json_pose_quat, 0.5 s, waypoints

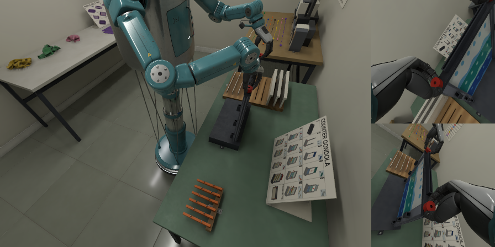R 481 -114 1147, 0 -1 -100, 48 88 -1, 24, tips 14 27 124, 24 66 125, 7 65 125. L 481 215 1145, -1 2 -100, -93 36 1, 24, tips 16 -27 125, 24 -66 125, 6 -65 125. Base. Camera 502 -772 1600, -31 60 -74, 91 41 -5
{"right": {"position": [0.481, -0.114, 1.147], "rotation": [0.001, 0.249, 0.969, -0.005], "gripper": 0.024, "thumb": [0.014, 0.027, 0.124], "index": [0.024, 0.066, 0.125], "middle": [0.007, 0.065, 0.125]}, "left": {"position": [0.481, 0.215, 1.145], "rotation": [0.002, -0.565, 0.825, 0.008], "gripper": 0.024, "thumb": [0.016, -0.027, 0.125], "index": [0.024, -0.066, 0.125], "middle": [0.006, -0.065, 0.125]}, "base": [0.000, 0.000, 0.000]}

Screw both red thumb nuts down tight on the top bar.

{"right": {"position": [0.478, -0.116, 1.147], "rotation": [-0.002, 0.727, 0.687, -0.002], "gripper": 0.009, "thumb": [0.017, 0.045, 0.119], "index": [0.023, 0.057, 0.123], "middle": [0.006, 0.057, 0.122]}, "left": {"position": [0.480, 0.213, 1.147], "rotation": [-0.002, -0.048, 0.999, 0.004], "gripper": 0.008, "thumb": [0.017, -0.046, 0.119], "index": [0.022, -0.056, 0.122], "middle": [0.006, -0.056, 0.122]}}
